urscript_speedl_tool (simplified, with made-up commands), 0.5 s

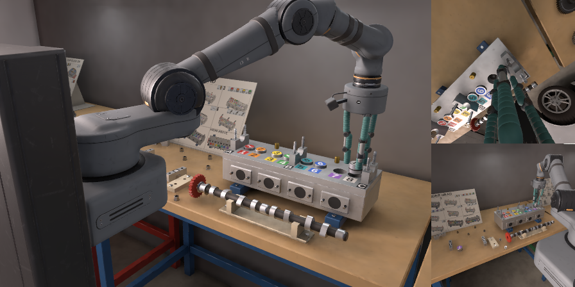R 368 383 922, 1 100 1, 81 0 -59, 34. Base. Camera 1359, 0 34 94, 100 0 0

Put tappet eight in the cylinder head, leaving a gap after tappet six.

speedl(in_tool([-0.001, 0.001, 0.022, 0.01, 0.00, 0.00]), a=5)
rq_move(210)
set_base([0.000, 0.000, 0.000])
